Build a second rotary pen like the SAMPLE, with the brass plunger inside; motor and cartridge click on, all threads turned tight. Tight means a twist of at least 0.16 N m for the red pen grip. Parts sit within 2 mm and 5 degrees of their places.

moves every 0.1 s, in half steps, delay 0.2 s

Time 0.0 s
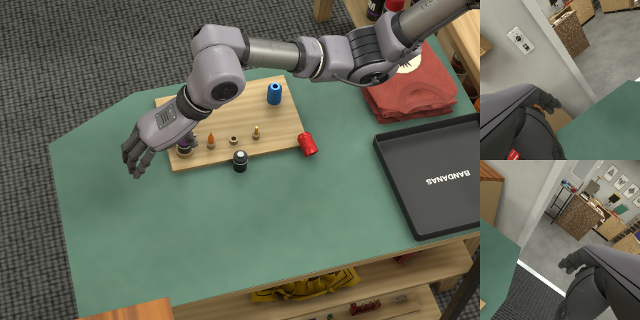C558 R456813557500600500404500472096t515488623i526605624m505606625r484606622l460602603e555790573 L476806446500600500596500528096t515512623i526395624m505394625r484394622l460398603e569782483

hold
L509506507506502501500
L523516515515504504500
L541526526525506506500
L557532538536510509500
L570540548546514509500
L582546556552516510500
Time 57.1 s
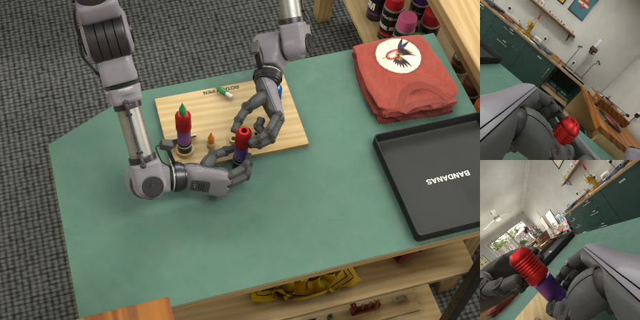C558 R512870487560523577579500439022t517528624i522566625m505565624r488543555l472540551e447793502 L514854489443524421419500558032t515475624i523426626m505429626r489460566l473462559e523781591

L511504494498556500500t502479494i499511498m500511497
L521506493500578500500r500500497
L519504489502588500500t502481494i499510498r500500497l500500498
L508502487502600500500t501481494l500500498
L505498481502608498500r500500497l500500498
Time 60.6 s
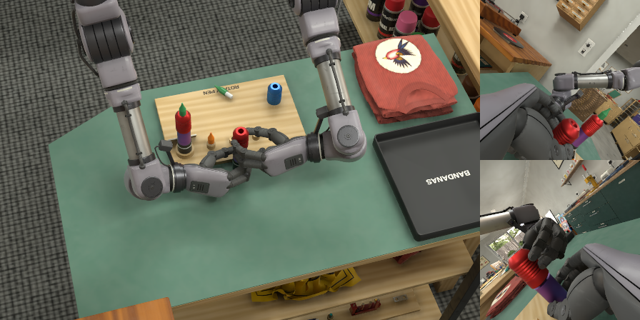C558 R512870487560523577579499439023t514528624i522565625m505565624r488543555l472540551e447793502 L514854487423524559561500580031t514475624i523428625m505430625r489460561l473462556e547795537

Lm500497500
Li500499500
L502498502500490500500t500501500i500501500m500500499
L507496509498450500500t500503500m500500501r500500502l500500502
Rt508546474m500478490 L511496519498408500500m500500501r500500503l500500503
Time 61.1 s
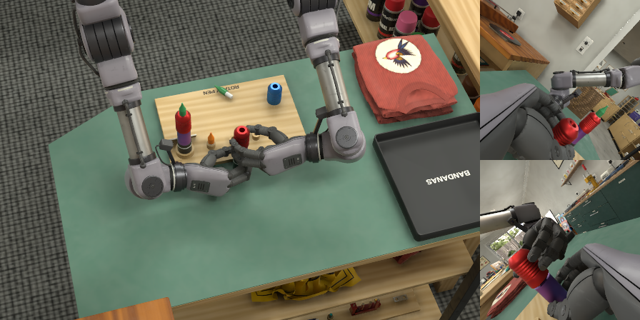C558 R512870487560523577579500439022t514528624i522566625m505565624r488543555l472540551e447793502 L514854487423524559561500579036t515477624i523425625m505426625r489460561l473462556e547795539

L509498529500386502500t500503500r500500503
L502502526500382502500r500500502l500500502
L497508523500386502500i500499500r500500502
L496510525500390502500t500499501i500500501m500502500
L493508519500400502500t500496500i500499500m500506499
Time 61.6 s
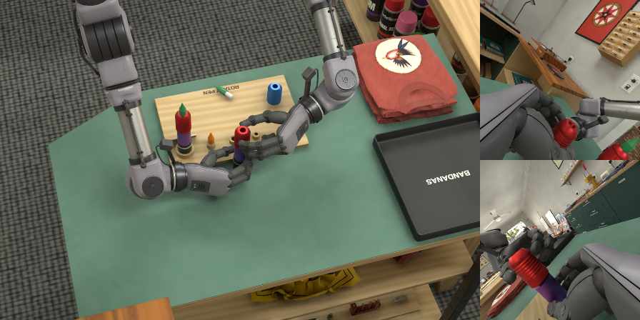C558 R512870486560523577579500439022t515528624i522566625m505565625r488543555l472540551e447793502 L515853488405524483482501598039t515480624i523426625m505426626r489460565l473462559e541788582

L488504512502410502500t500495500i500499500
L487500506502422500500t500494500i500499500m500502500
L490498504502450500500m500499500
L496496499500488500500t500495499i500503500m500503499
L505498493498530500500t501488497i499507499m500507498r500500497l500500498
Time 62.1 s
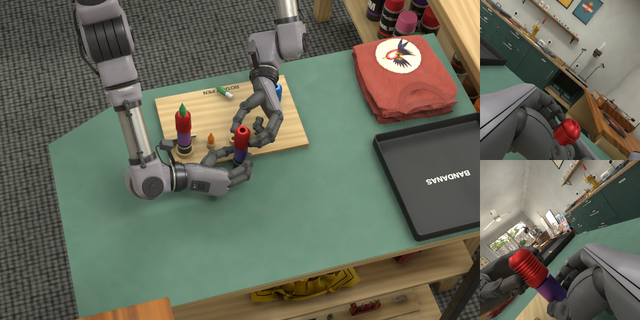C558 R512870487560523577579500439022t515528624i522566625m505565625r488543555l472540551e447793502 L514854489445525420417500556032t515475625i523425625m505430625r489460566l473462559e523781591

L513504492498562500500t502480493i499511498m500512496
L521506491500580500500r500500497l500500497
L515504490500594500500t502481494i499510498m500512496r500500497
L506502485502604500500l500500498
L503498479502612498500r500500497l500500498
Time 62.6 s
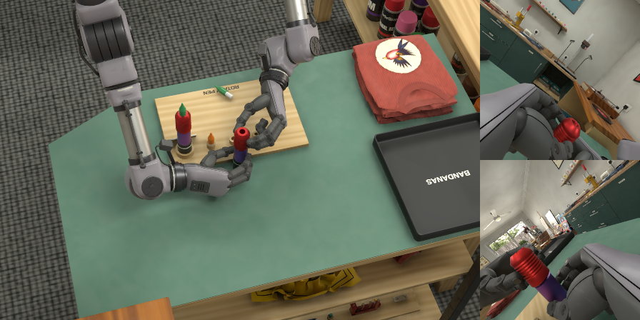C558 R512870486560523577579500439022t515528624i522566625m505565625r488543555l472540551e447793502 L515854489418523448447501585026t516471623i523429625m505432625r489460563l473462557e538786586

L501494478504616497500t501486496i499507499m500509498
L494494477504618497500t500495499i500502500m500503500r500500501l500500501
L487496480502610500500t501500500i500499500m500499500
L486496488500570502500t501500500
L491498497500522502500t501500500i500499500
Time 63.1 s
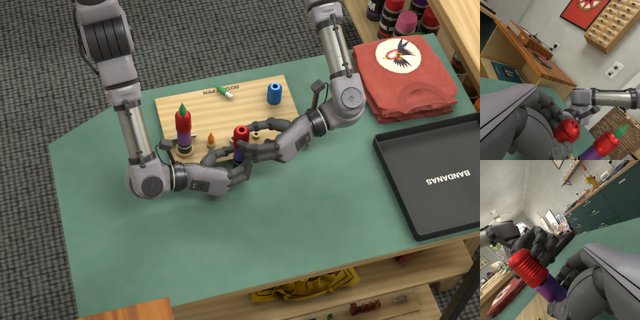C558 R512870487560523577579499439023t515528624i522566625m505565625r488543555l472540551e446793503 L515854487412525541542500591027t514472624i523429625m505431625r489460561l473462555e548795545

L501500516500460500500t501500500i500499500m500499500
L507496521498414500500t502502500i500497500m500497500
L505498532498390502500t501502500m500497500
L500502526498384502500
L496506525498384502500t500504500m500499500r500500502l500500501
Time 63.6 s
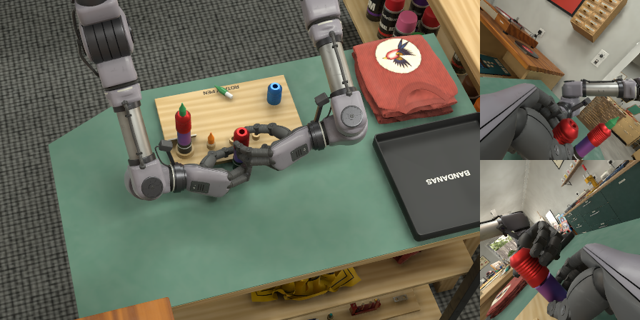C558 R512870487560523577579499439022t515528624i522566625m505565625r488543555l472540551e447793502 L515853487406525524525500597033t516475624i523426625m505428625r489460562l473462556e547793565

L494508525500386502500t499500500m500501500r500500505l500500503
L491506520500398502500t499496500i500504500m500504500r500500504
L488504514500408502500t499496500m500505500
L487500508502418502500t500497500i500504500m500505500l500500501
L490498504502446500500i500504500m500499500
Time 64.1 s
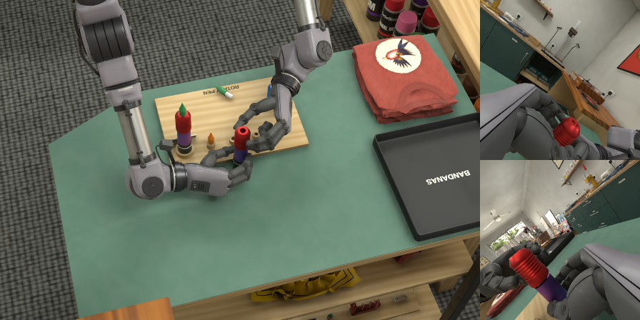C558 R512870487560523577579500439022t515528624i522566625m505565625r488543555l472540551e447793502 L515854489426524437436501577032t515475624i523427625m505429625r489460566l473462559e530783590

L494496499500482500500t501497499i500501500m500501499
L503498495498526500500t501489497i500504499m500505498r500500498l500500498
L511504494498562500500t502481495i499508498m500510497r500500497
L521506491500580500500t502480494i499511498m500511497l500500497
L514504488502592500500r500500497
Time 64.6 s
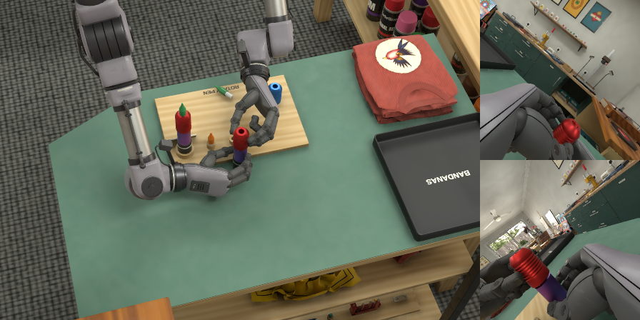C558 R512870486560523577579499439022t515528624i522566625m505565625r488543555l472540551e447793502 L514854489437523426424501564027t515472623i523429625m505431625r489460565l473462558e529783590

L506502485502600498500t501481494i499512498m500510497r500500497l500500498
L503498481502612498500i499511497l500500498
L501494478504616497500t501484496i499509498m500508498r500500498
L494494477504618497500t501494498i500503499m500503499r500500501l500500501
L486496478502614500500t501500500i500499500m500500499
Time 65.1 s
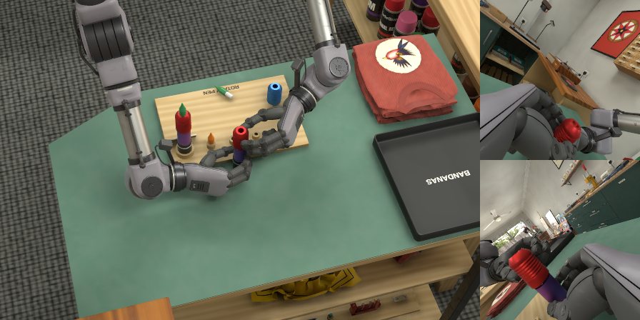C558 R512870487560523577579499439023t515528624i522566625m505565625r488543555l472540551e446793502 L515854488403524500500501600025t515471624i523430625m505432625r489460561l473462555e547793567

L486496486500576502500t501500500i500499500m500499500
Rt509546474 L490498498500530502500t501500500i500499500m500499500
L500500514500468500500t501500500i500499500m500499500
L507498521498418500500t501502500i500497500m500497500
L505498530498390500500t501503500i500496500m500496500
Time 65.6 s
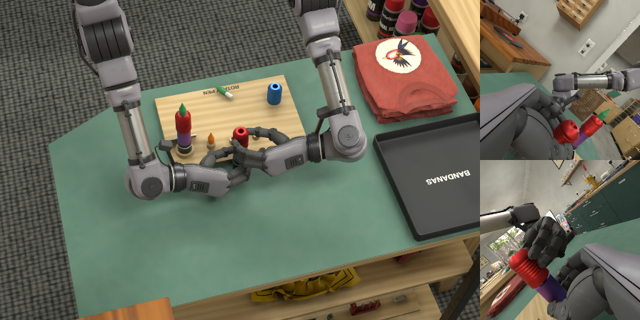C558 R512870487560523577579499439023t515528624i522566625m505565625r488543555l472540551e447793502 L515853486421524556557500582030t514474624i523428625m505430625r489460562l473462556e547795543

L501502530498380502500t501503499m500496500
L496504525499384504500t501503500i500499500m500498500r500500501
L494508523498386502500t500501500m500500501r500500504l500500503
L491506520500396502500t499497501i500504500m500500501r500500504
L488504516502408502500i500505500m500499500
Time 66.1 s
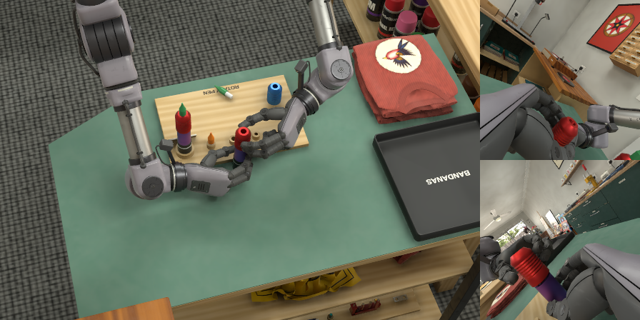C558 R512870486560523577579499439022t516528624i522566625m505565625r488543555l472540551e447793502 L515854488408524468467501595038t516478624i523424625m505425625r489460562l473462556e538786585

L487500510502418502500m500500499
L489500506502444500500t501500500i500501500m500502499
L492498499t501494498i500503499m500506499r500500499l500500499
L503498495498522500500t501486496i499507498m500509498r500500497l500500497
L511502494498558502500t502479494i499511498m500511497
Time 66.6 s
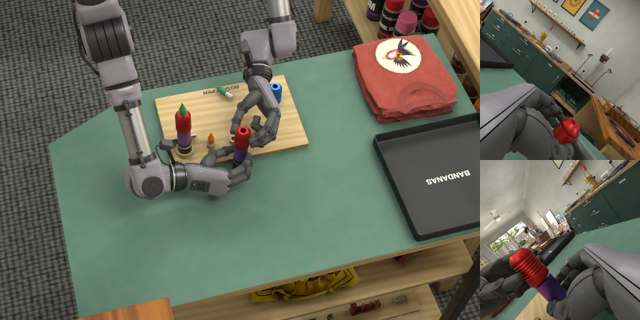C558 R512870487560523577579499439022t516528624i522566625m505565625r488543555l472540551e447793502 L514854489448525418416500554033t515475624i523428625m505426625r489460566l473462559e522781590

L521506493500578500500t502482494r500500497
L515504490500590498500t501481494i499511497m500510497r500500497l500500498
L506502487502600498500i499512497l500500498
L503498481504608497500r500500497l500500498
L504492477504614497500t501484495i499510498m500508498l500500498
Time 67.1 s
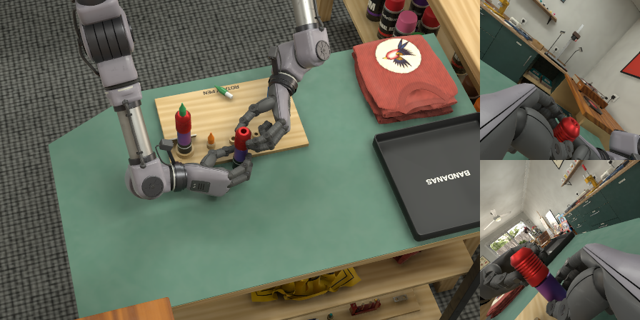C558 R512870487560523577579499439022t516528624i522566625m505565625r488543555l472540551e447793502 L515854488411523461460502592026t516471623i523429625m505430624r489460561l473462555e541788582

L496496476502618498500t501493498i500504499m500504499r500500499l500499500
L484502478502616500500t501500500i500499500m500500499r500500502l500500501
L483500484500580502500t501500500m500499500
L489498496500538500500t501500500i500499500
L495500507500510500500t501500500i500498500m500499500
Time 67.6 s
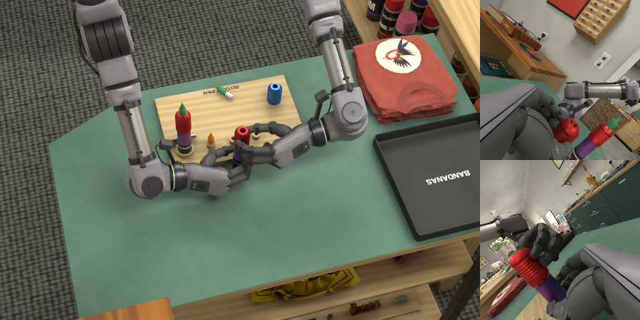C558 R512870487560523577579499439022t516528624i522566625m505565625r488543555l472540551e446793502 L515854486419524553555500584029t515473624i523429625m505429624r489460560l473462555e547795539

Lt501502500i500497500m500498500
Rt506546475 Lt500502500
L498500500t500502500i500499500
Li500502500m500501500
Li500502500
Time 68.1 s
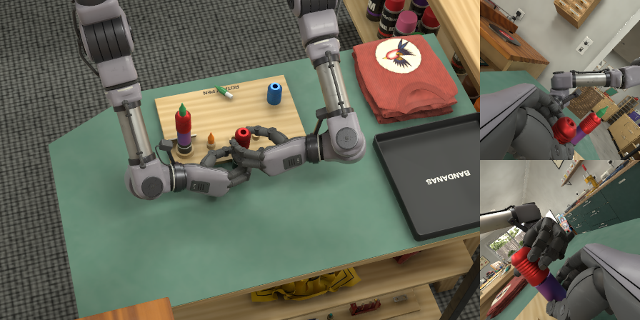C558 R512870486560523577579499439022t516528624i522566625m505565625r488543555l472540551e447793502 L514854487423524560561500579034t516475624i523425625m505427624r489460561l473462555e546795537

L500500502
hold
Lt500501500r500500501l500500501
Lt500503500i500499500m500499500r500500503l500500503
Lt499504500r500500504l500500503
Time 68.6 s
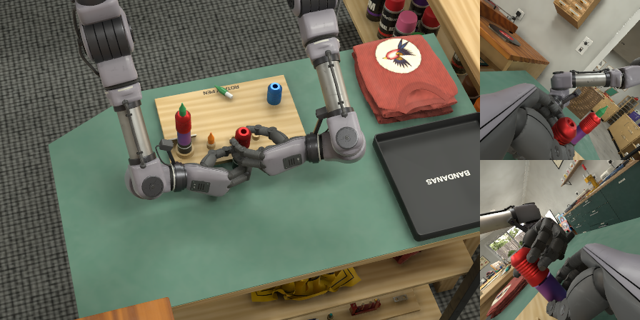C558 R512870486560523577579500439022t516528624i522566625m505565625r488543555l472540551e447793502 L514854487423524559561500579033t516476624i523427625m505428624r489460561l473462555e546795537

L503500504500482500500m500498501l500500503
L509496509500440500500t500502501r500500502
L515496520500402500500
L511500529500384502500t500501500
L502504526500382502500l500500501
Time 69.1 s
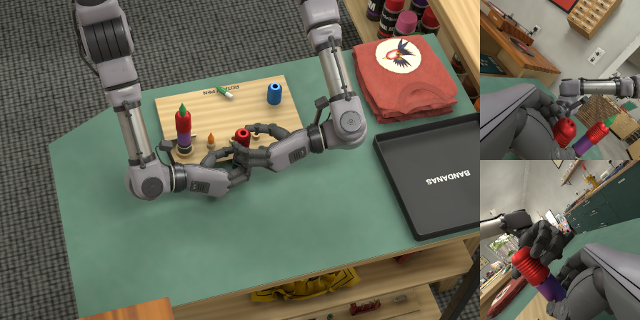C558 R512870487560523577579500439022t516528624i522566625m505565625r488543555l472540551e447793502 L515853487407525528529500596039t515480625i523426625m505426625r489460565l473462559e548795557

L497508523500384502500
L496508523500390502500t500498500i500501500m500502500
L493506517500402500500t500495500i500504500m500505500
L488502512502414500500m500505500
L489500506502428500500t500496500i500503500m500505500
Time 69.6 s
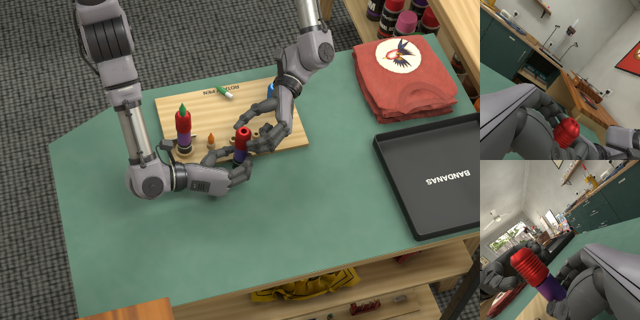C558 R512870487560523577579500439022t516528624i522566625m505565625r488543555l472540551e447793502 L515854489424523439438501578036t515479624i523427625m505428625r489460566l473462560e533784589

L492498501502458502500t500497500i500499500m500504500
L497496496500496500500t500501500i500499500m500501499
L507500495498538500500t501492498i500504499m500505498r500500499l500500498
L515504494498568500500t502483495i499509498m500509496r500500497
L521506491500584500500t502479494i499510498m500511496l500500497
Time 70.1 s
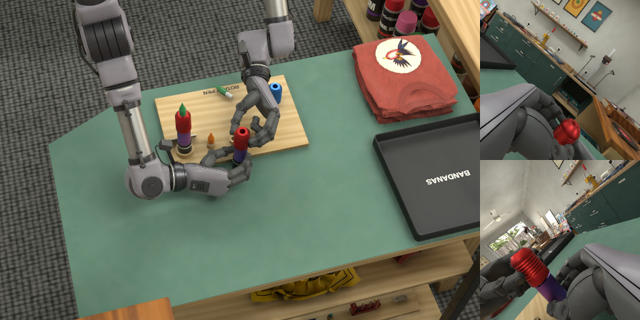C558 R512870487560523577579500439022t515528624i522566625m505565625r488543555l472540551e447793502 L514854488439524424422500563030t515475624i523429625m505431625r489460565l473462559e526782590

L512502488502594500500r500500497
L506500485502604498500i499509498m500510497r500500497l500500498
L505496481502612498500t501481494l500500498
L503494477502616498500t501487497i500506499m500507498
L494496477502618498500t501497500i500501500m500502500r500500501l500500501
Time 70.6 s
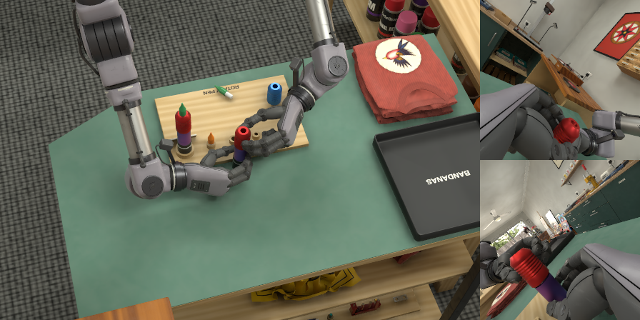C558 R512870487560523577579500439022t516528624i522566625m505565625r488543555l472540551e447793502 L515854488403524496497501600026t515473624i522431625m505432625r489460561l473462556e546792572

L489496480502604500500t501500500i500499500m500500499r500500502
L490496489502562500500t501500500
L494498503500510500500t501500500i500499500m500499500
L504500515500450500500t501501500i500499500m500499500
L510498523498406500500t501503499i500497500m500497500
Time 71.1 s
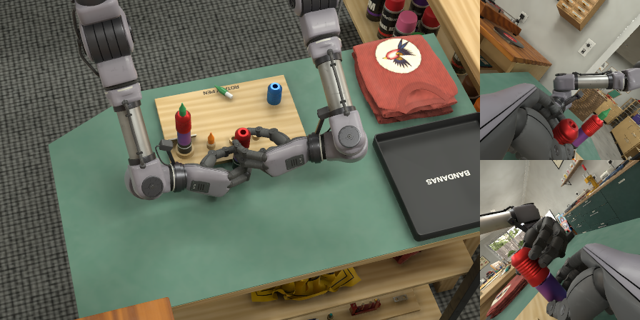C558 R512870486560523577579500439022t516528624i522566625m505565625r488543555l472540551e447793502 L515853486421524556558500581030t515475624i523429625m505430625r489460562l473462557e547795539

L506498527498386502500m500497500
Rt505545475 L500502526498384502500t500502500
L497506523498384502500t500502500r500500501l500500501
L496508523500390502500t499501501m500501500r500500504l500500503
L491506518500400502500t499497501i500503501m500504501
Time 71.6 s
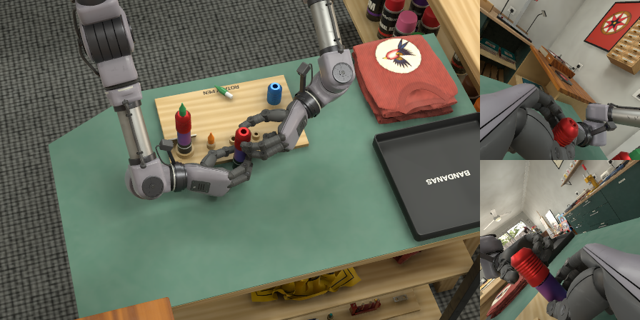C558 R512870487560523577579500439022t515528624i522566625m505565625r488543555l472540551e447793502 L515854488407524472471501596036t516478624i523426625m505427625r489460562l473462557e542788582

L488502512502410502500
L489500508502424502500t500496500i500504500m500505500
L492498503502452500500t500499500m500501500
L495496497500490500500t501492498i500504499m500504498r500500499l500500499
L507498493498534500500t501484496i499507498m500508497r500500497l500500497
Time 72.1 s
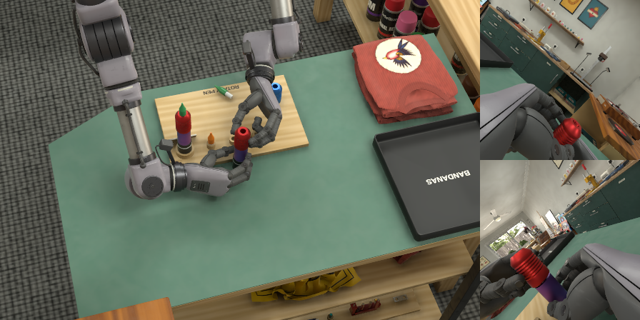C558 R512870487560523577579500439022t515528624i522566625m505565625r488543555l472540551e447793502 L514854489448525418416500554030t515476625i523430625m505431626r489460566l473462560e523782590

L515504494498566500500t502477493i499511497m500511496
L521504493500584500500r500500497
L514502488502596500500i499511498r500500497l500500498
L507500483502604498500l500500498
L507496479502610498500r500500497l500500498
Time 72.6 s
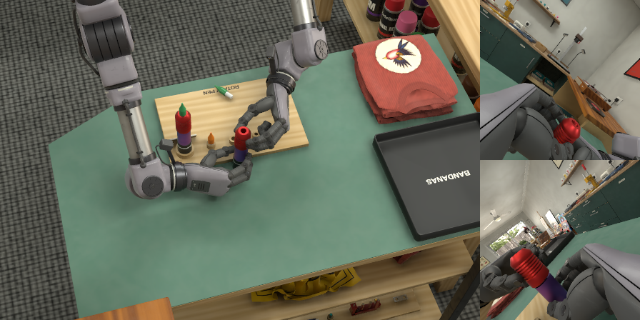C558 R512870487560523577579500439022t515528624i522566625m505565625r488543555l472540551e447793502 L515854488412523458457501590026t515473624i522432625m505432625r489460562l473462556e538787585

L503494477502616498500t501485496i499508498m500508497
L496494476502620498500t501496499i500502499m500502499r500500501l500500501
L491494479502608498500t501500500i500499500m500500499
L492496487502570500500t501501500m500499500
L498500500502516500500i500499500
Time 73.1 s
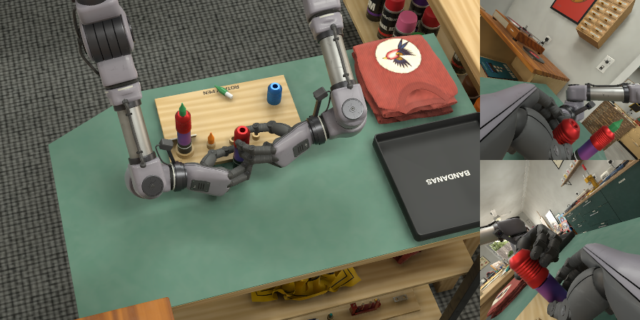C558 R512870487560523577579500439022t515528624i522566625m505565625r488543555l472540551e446793503 L515854486417524550551501586028t514475624i522431625m505431625r489460561l473462556e548795543

L506500515500456498500t501500500i500499500m500499500
L511498520500410498500t501502500i500497500m500497500
L509498529500388502500t501504500i500496500m500496500
L502502528498382502500t500503500i500498500
L498506525498384502500t500503500m500498500r500500501l500500501
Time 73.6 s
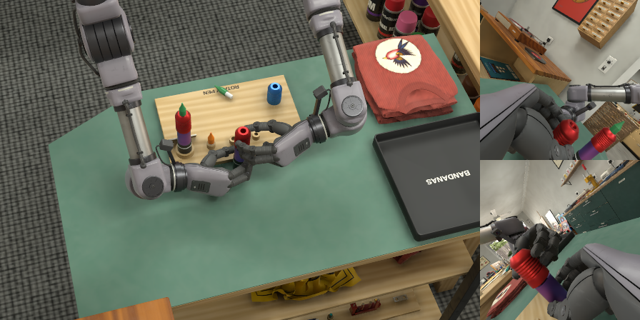C558 R512870487560522577579500439022t515528624i522566625m505565625r488543555l472540551e447793502 L516853487404525513513500599034t515477624i523427625m505428625r489460562l473462556e547793566

L494510525500388502500t500499500i500501500m500501500r500500505l500500504
L491508518502398502500t500495500i500504500m500505500
L488504512502408502500t500495500i500504500
L489500506502422502500t500496500i500504500m500505500
Rt508545475 L492498503502450500500t500501500i500499500m500499500
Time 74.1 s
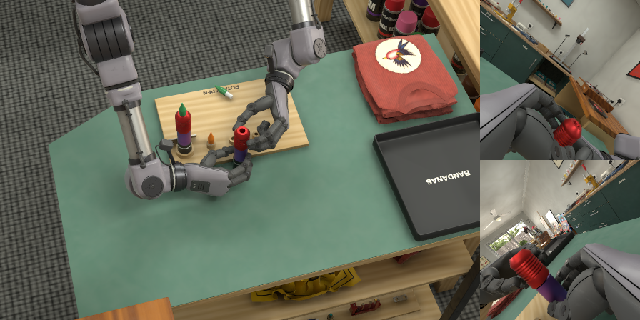C558 R512870487560523577579500439022t514528624i522566625m505565625r488543555l472540551e447793502 L515854489432524431429501570031t515476624i523429625m505430625r489460566l473462560e530783590

L495494497500488500500t501492498i500503499m500503499r500500498l500500499
L505496493498532500500t501483496i499507498m500507497r500500497l500500497
L513504494498564500500t502478493i499511497m500510496
L521506493498580500500t502480494r500500497
L516504487500594500500t502480494i499511498m500510497r500500497l500500498
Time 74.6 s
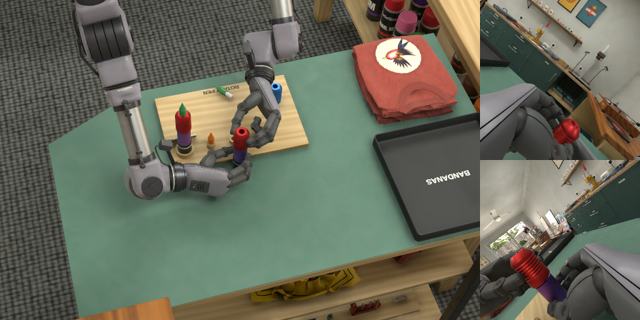C558 R512870486560523577579500439022t515528624i522566625m505565625r488543555l472540551e447793502 L514854489432523431429501570027t515473624i522431625m505432625r489459564l473462557e529783590

L508502485502602498500l500500498
L505496481504612497500m500510497r500500497l500500498
L505492479504616497500t501485496i499508498m500508498
L496498476504620497500t501495499i500503499m500503499r500500501l500500501
L488502478502612498500t502500500i500499500m500500499
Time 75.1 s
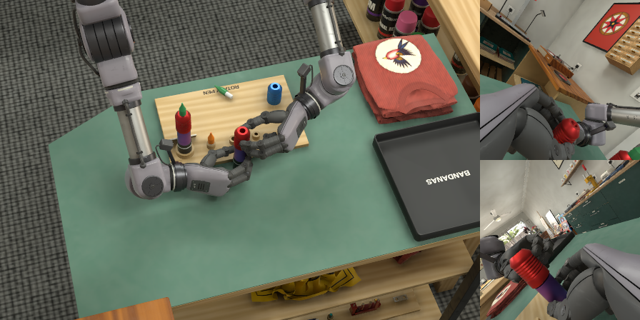C558 R512870487560523577579499439022t515528624i522566625m505565625r488543555l472540551e447793502 L515854488404524512513501599026t514473624i522431625m505431625r489459560l473462555e547793565

L488500486500574500500t501501500m500500499
L496498499502530500500i500499500m500499500
L501500508502508498500t501500500i500499500m500499500
Lt501502500i500497500m500497500
Lt501503500i500496500m500496500
